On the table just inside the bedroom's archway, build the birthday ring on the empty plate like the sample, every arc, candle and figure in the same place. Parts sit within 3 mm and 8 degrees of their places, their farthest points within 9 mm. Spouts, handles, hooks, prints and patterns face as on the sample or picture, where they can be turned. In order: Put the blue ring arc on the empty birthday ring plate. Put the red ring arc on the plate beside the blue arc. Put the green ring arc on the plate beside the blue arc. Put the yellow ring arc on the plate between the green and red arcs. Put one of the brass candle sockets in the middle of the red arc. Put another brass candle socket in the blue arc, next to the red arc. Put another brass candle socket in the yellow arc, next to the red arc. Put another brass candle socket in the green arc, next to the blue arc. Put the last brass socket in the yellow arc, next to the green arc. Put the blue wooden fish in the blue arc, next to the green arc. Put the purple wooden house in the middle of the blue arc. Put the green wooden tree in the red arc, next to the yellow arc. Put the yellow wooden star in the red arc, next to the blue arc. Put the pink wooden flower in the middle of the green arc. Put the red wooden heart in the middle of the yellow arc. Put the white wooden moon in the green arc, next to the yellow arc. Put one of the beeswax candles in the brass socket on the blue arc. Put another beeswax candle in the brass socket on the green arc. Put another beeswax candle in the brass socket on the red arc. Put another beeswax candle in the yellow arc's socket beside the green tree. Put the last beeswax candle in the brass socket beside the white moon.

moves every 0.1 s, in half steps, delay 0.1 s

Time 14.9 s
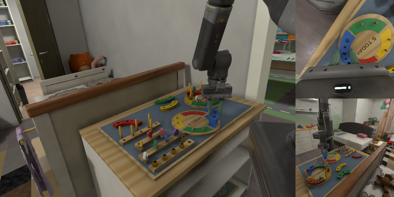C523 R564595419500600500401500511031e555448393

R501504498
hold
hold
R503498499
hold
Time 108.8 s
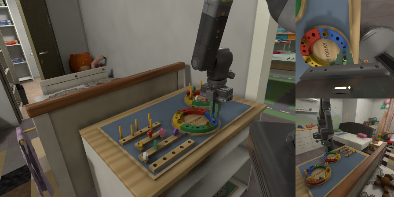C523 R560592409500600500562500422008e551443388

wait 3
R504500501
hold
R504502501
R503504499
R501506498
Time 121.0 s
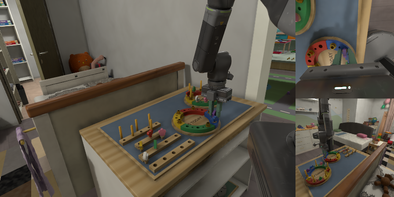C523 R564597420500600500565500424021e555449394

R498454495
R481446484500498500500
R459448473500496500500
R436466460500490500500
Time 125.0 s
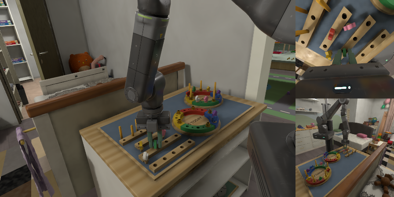C523 R499600379500600500599500485021e505452357

R501498498500500500479
hold
hold
hold
hold
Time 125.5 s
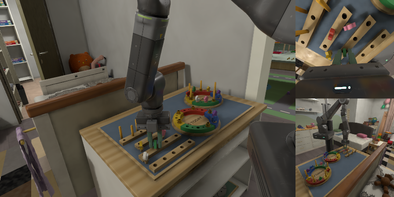C523 R499600379500600500599500485014e505452357

hold
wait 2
R500482500
R500462500
R503444499
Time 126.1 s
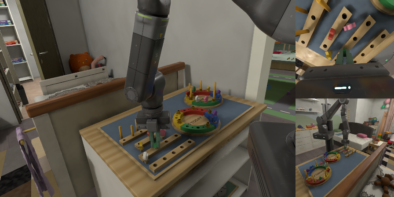C523 R498597379500600500599500485008e507448355

R505436504
R521444530500504500500
R537460558500508500500
R546478574500516500500
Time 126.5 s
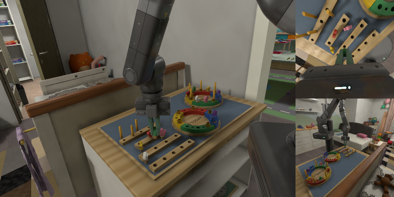C523 R501585384500600500599500483008e516439356

R550492580500522500500
R551500583500528500500
R551502583503532499500
R552502581503534499500
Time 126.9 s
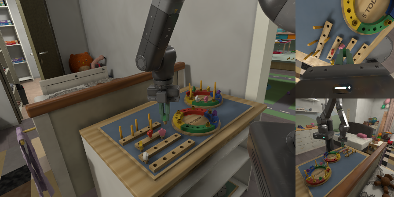C523 R511584399499600499595500468008e523440366

R552502581500536500500
R552502581500538500500
R552502581501536498500
R550504580503532499500
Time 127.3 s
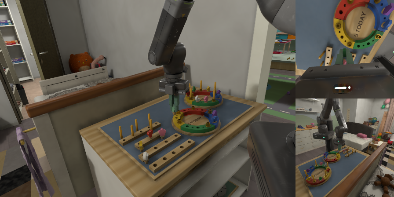C523 R524585420500600499581500441008e534444380

R549504577502530501500
R545508567500526500500
R536512557500520500500
R524520537500514500500
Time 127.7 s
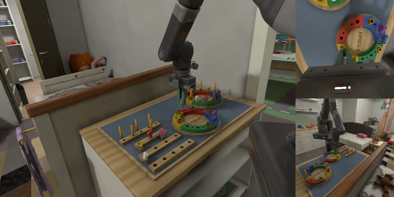C523 R534586436500600499566500425008e541450389

R513524520
R506518507503502499500
R502508501
R501506496
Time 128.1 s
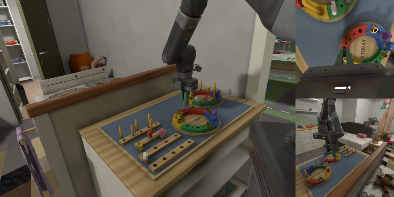C523 R536591440500600500563500422008e542453392

R501506496
R501502498
hold
hold
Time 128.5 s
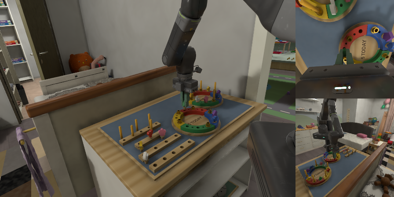C523 R536592440500600500563500422008e541454392

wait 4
R500498496
hold
R501498498
hold
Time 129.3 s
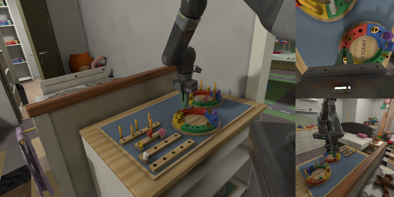C523 R536592440500600500563500422008e541454392

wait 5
R502502501500498500500
R501504503
R502506501
R501506498
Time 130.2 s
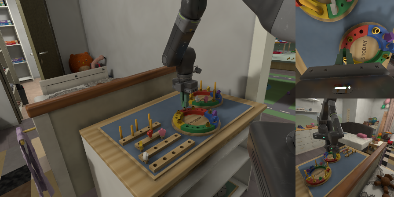C523 R536593441500600500563500423008e541455393

R501508498
R501508498
R501508498
R501506498
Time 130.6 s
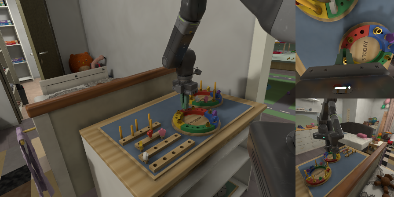C523 R536595441500600500563500423008e541457393

R501508498
R501508498
R501508498
hold
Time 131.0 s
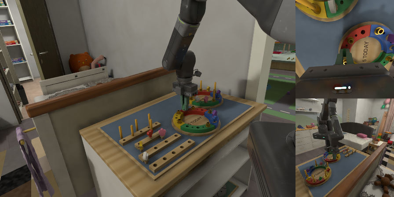C523 R536597441500600500563500423008e540458394

R501506498
hold
hold
R501502498
R501498498500500500512
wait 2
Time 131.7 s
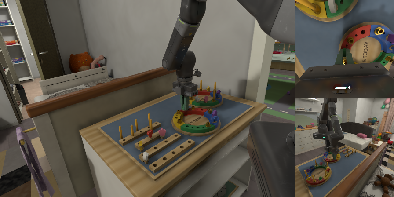C523 R536597441500600500563500423008e541458394

hold
hold
hold
R500494500
R501476498
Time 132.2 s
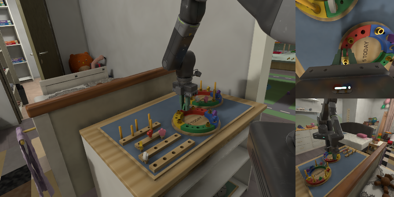C523 R536597441500600500563500423020e540458394

R501454498
R495440490500498500500
R484438476500496500500
R464456454500490500500
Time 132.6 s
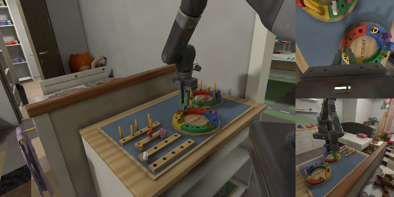C523 R535587439500600500564500423020e542449388

R447480434500484500500
R439496425500478500500
R438502422500472500500
R438504422499468502500
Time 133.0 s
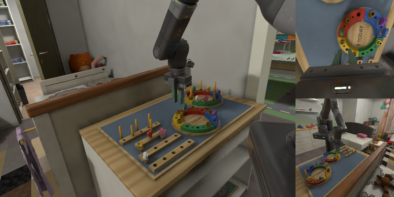C523 R523583425500600500574500433020e533444378

R438504424499466502500
R438506424500464500500
R438506422500462500500
R440506423500462500500
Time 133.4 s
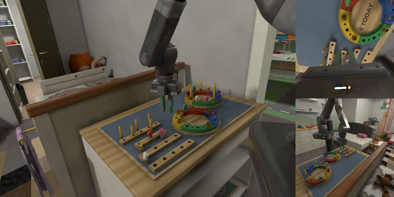C523 R511584411500600500588500452020e525443371

R439504425499464502500
R439506425499466502500
R441506427500468500500
R448508435500470500500
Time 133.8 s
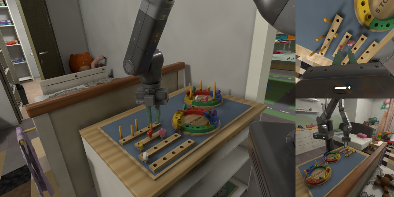C523 R497585394500600500597500478020e515442360

R457508445499474502500
R467512457497482501500
R478514470498488499500
R489512485500494500500
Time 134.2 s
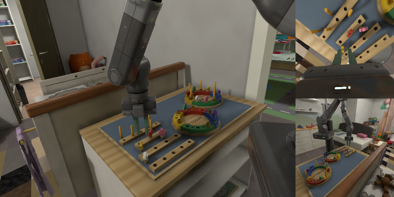C523 R487588381500600500600500498020e507445350

R497506497
R502506501
R502506501
hold
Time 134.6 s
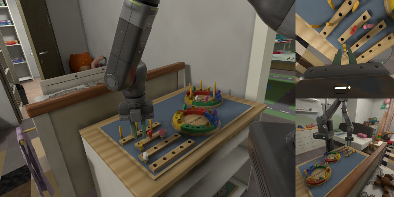C523 R486590380500600500600500500020e505446350

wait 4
R502500501
hold
hold
hold
R501512503500498500500
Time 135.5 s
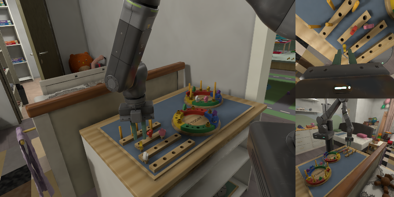C523 R486591380500600500600500500020e505446351

R500526504500496500500
R501534503
R502534501
R503528499
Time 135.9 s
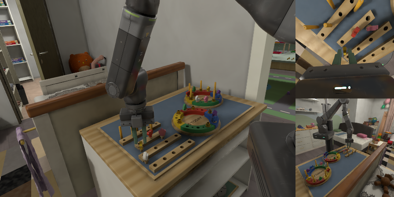C523 R486597381500600500600500501020e502452353

R501520498
R500510500
hold
hold
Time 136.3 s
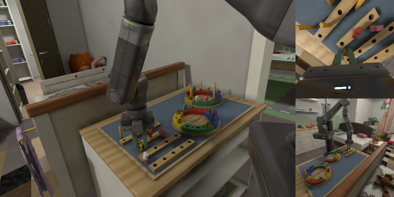C523 R485600381500600500600500501020e501454354

R503498499500500500480
hold
hold
hold
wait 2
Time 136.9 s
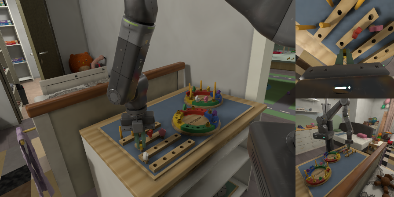C523 R486600381500600500600500501009e501454354

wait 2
R500478500
R500456500
R504438500
R510430506500502500500
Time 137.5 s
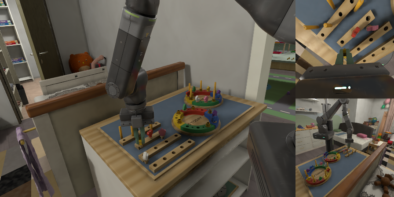C523 R486592381500600500600500501009e505448351

R536442529500506500500
R564464551500512500500
R578484563500518500500
R581496566500522500500
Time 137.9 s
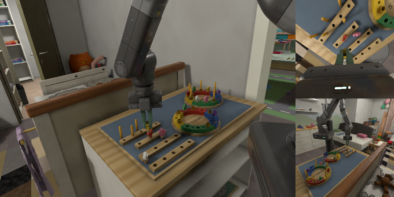C523 R497583390500600500600500493009e516440357

R581502566500528500500
R582502565500532500500
R582502565501534498500
R582502565501536498500
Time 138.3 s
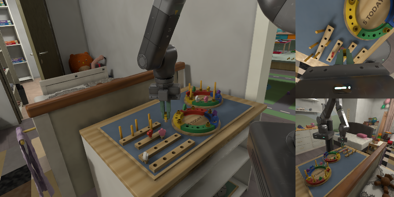C523 R515584405500600499595500469009e526440369

R582502565502536501500
R581500566502536501500
R581500566501536498500
R582502565501536498500
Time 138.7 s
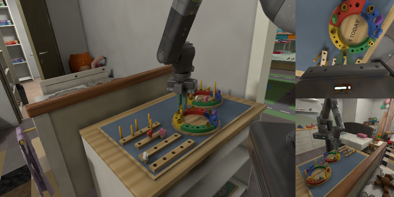C523 R533584420500600500583500444009e538442380

R580502564500534500500
R578504563500530500500
R571508556501524498500
R562512546501520498500
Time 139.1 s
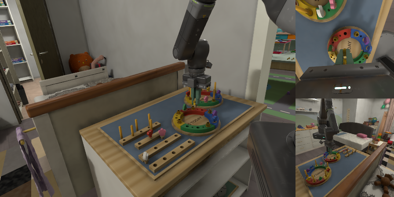C523 R550586433500600499568500427009e550446389

R541520531502514501500
R523524518502508501500
R510518506
R504508501
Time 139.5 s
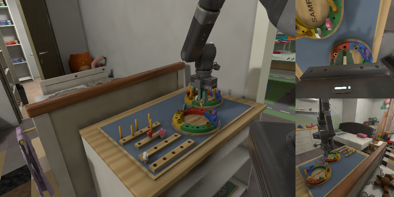C523 R556590438500600500563500422009e554450394

R501506498
R499506497
hold
hold
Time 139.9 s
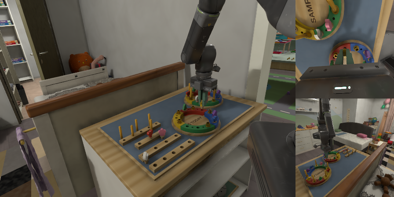C523 R556592438500600500563500422009e553451395

hold
hold
hold
R501498496
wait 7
R501502498500496500500
R501506498
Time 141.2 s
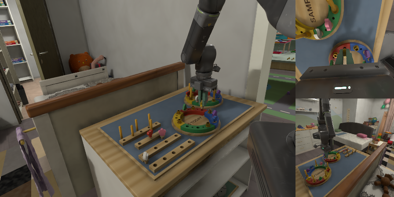C523 R556592438500600500563500422009e553451395

R503508499500498500500
R503506499
R501506498
R501508498
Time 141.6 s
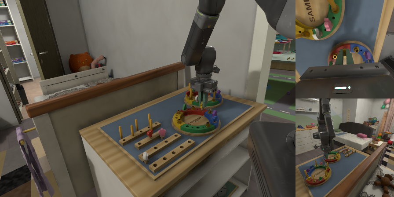C523 R557594438500600500564500423009e553453396

R501508498
R501508498
R501508498
R501508498
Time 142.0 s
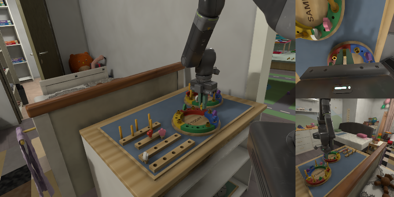C523 R557596438500600500564500423009e553455397

R501506498
R501506498
hold
hold
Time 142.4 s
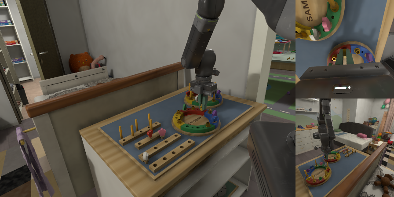C523 R557597438500600500564500423009e553455397

R501502498
R501498498500500500512
hold
hold
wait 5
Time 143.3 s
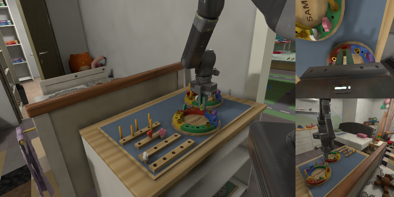C523 R556597438500600500564500423009e553455397

hold
hold
R501494498
R501474498
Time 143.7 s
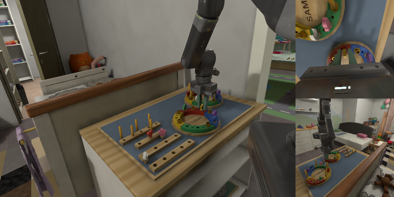C523 R556596438500600500564500423021e553455397

R497454497
R481448482500502500500
R462452466500506500500
R441470449500512500500
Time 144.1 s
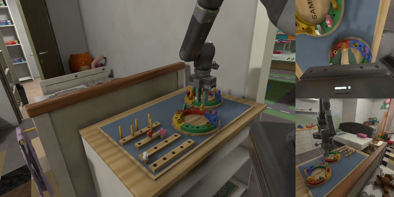C523 R552586435500600500563500422021e551446390

R428488437500518500500
R421500432500524500500
R421504432500528500500
R422506431500530500500
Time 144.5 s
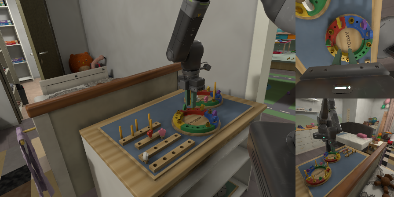C523 R535585421501600500548500412021e539443381

R421506432499532502500
R421504432499532502500
R425504434500530500500
R431504441500526500500
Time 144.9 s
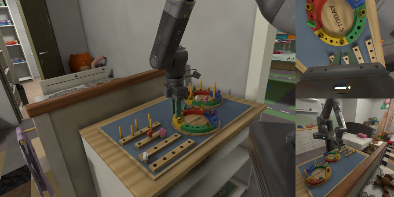C523 R518587406501600500526500404021e526442372

R441506449499524502500
R454506458499518502500
R467506470499510502500
R482506484
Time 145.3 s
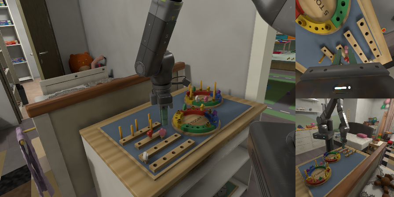C523 R507588397500600500513500401021e518443365

R496506494500502500500
R501506498
R502506501
R502502501
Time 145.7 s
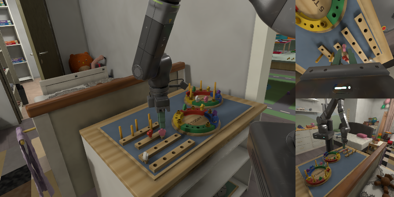C523 R506590396500600500512500401021e517445365

hold
hold
R504514501
R505528504500498500500
R504536501
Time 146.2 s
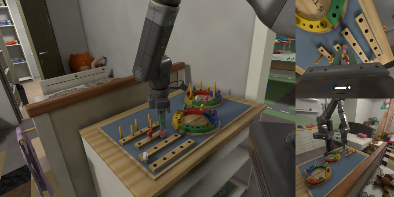C523 R506593397500600500513500401021e516447367

R500536500
R501530498
R501522498
hold
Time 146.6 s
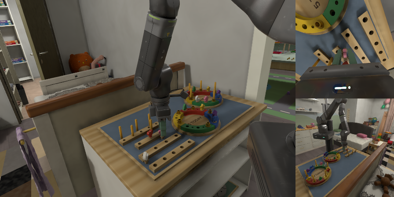C523 R506600397500600500513500401021e513453369

hold
R502498501500500500479
hold
R501500498
hold
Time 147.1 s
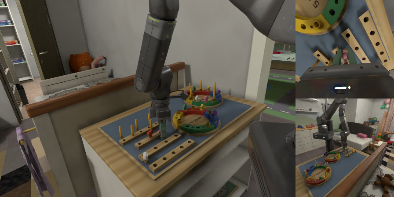C523 R506600397500600500513500401020e513453370

hold
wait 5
R502500501
hold
hold
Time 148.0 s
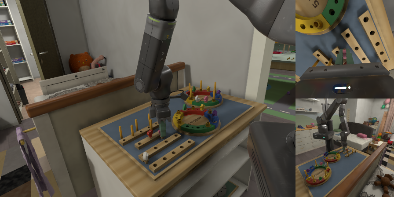C523 R506600397500600500513500401009e513453370

hold
R503482499
R504464500
R517454500500494500500
R535454503500486500500
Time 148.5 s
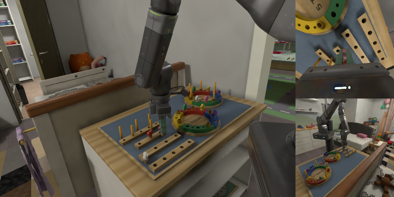C523 R508594397500600500515500401009e516448368

R561464509500478500500
R584478511500470500500
R593488511500466500500
R593494511500464500500
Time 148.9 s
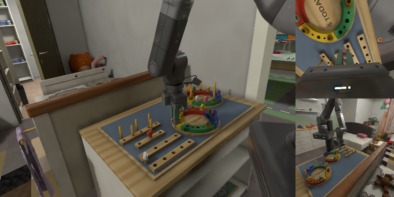C523 R524589399500600500535500406009e527442372

R582498511500464500500
R570500508500466500500
R554506506503470499500
R539510505503476499500
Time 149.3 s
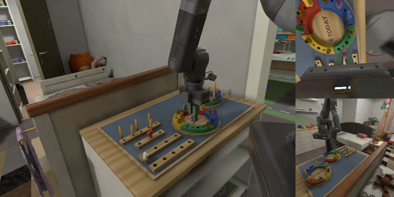C523 R540589401500600500558500418009e536441378

R521510502500486500500
R507508498
R501506498
R501504498
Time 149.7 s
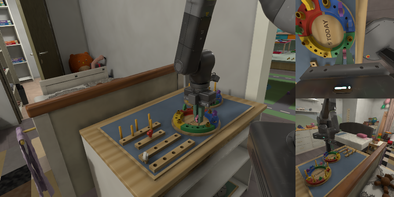C523 R542591402500600500563500422009e537443380

R501502498
hold
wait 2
R500502500500498500500
R500506500500496500500
